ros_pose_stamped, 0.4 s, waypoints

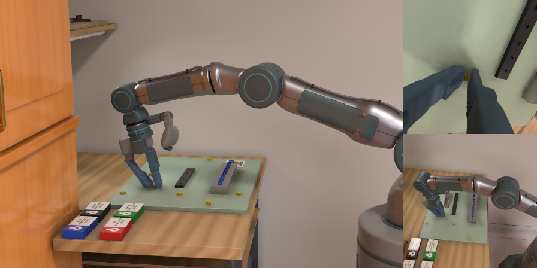R 721 58 25, -26 -8 -96, -92 -29 28, 10. Base. Camera -192 1583 536, 44 -87 -21, -89 -45 -1
pose: {position: {x: 0.7214, y: 0.0583, z: 0.0245}, orientation: {x: 0.799, y: -0.584, z: -0.084, w: 0.112}}
gripper: {position: 0.0104}
base: {forward: 0.0000, left: 0.0000, turn_left: 0.000}

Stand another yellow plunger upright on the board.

pose: {position: {x: 0.7169, y: 0.0560, z: 0.0251}, orientation: {x: 0.799, y: -0.584, z: -0.082, w: 0.112}}
gripper: {position: 0.0072}
base: {forward: 0.0000, left: 0.0001, turn_left: 0.000}
